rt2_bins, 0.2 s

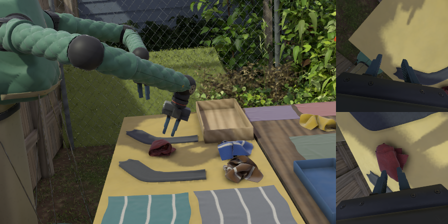R 701 -280 90, -39 -3 -92, 92 6 -39, 26. L 561 169 142, -1 1 -100, 64 -77 -1, 50. Base. Camera 820 -2072 679, -6 96 -27, 100 4 -8

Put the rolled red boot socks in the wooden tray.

0 122 128 129 130 101 124 196 128 128 128 128 128 128 139 128 128 128
